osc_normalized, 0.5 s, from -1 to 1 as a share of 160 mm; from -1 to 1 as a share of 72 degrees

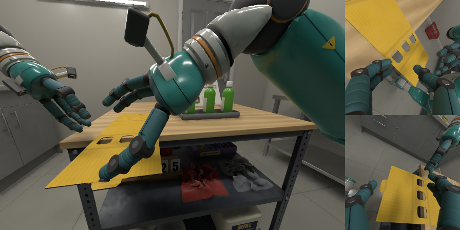R 353 81 856, 8 81 -59, 84 26 48, 109, tips 0 -64 146, 12 62 147, -12 62 147. L 450 200 843, -4 -68 -73, -56 -59 58, 46, tips 0 32 145, 12 -31 147, -12 -31 147. Base. Head -2 15. Camera 184 -3 922, 97 -3 -26, -4 -100 0

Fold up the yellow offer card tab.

[0.000, 0.000, 0.000, 0.000, 0.000, 0.000, -0.74, 0.000, 0.000, 0.000, 0.000, 0.000, 0.000, 0.000, 0.000, 0.000, -0.251, 0.045, -0.142, -0.211, 0.144, 0.120, 0.26, 0.000, 0.000, 0.000, 0.000, 0.000, 0.000, 0.000, 0.000, 0.000, 0.000, 0.000, 0.000, 0.000, 0.000]
